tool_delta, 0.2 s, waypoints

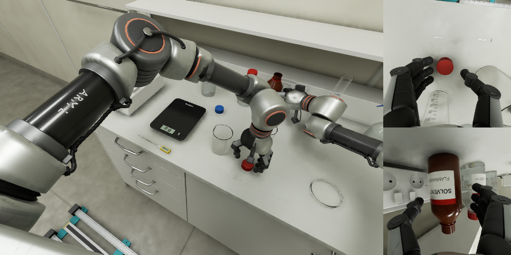R 368 502 658, -36 38 85, -92 0 -39, 99, tips 0 -59 145, 23 57 147, 0 58 147, -23 57 147. L 195 551 353, 0 100 0, -87 0 50, 55, tips 0 37 145, 23 -36 146, 0 -35 147, -23 -35 147. Base. Camera 594, 0 74 67, 100 0 0

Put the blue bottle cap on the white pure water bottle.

R503504463500500500501t500499500i500501500m500501500r500501500 L500500458500500501501t500500500i500500500m500500500r500500500 B500500500
